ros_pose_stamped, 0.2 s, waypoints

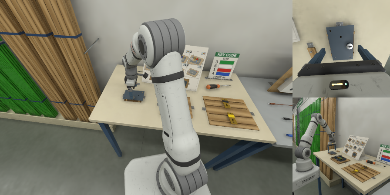R 576 131 936, 0 0 -100, -96 29 -1, 108. Base. Camera 1 137 1506, 66 -11 -75, -16 -99 0
pose: {position: {x: 0.5758, y: 0.1309, z: 0.9357}, orientation: {x: -0.597, y: 0.802, z: -0.002, w: 0.001}}
gripper: {position: 0.1077}
base: {forward: 0.0000, left: 0.0000, turn_left: 0.000}

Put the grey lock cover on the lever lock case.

pose: {position: {x: 0.5750, y: 0.1310, z: 0.9145}, orientation: {x: -0.598, y: 0.802, z: -0.004, w: -0.001}}
base: {forward: 0.0002, left: 0.0000, turn_left: 0.000}
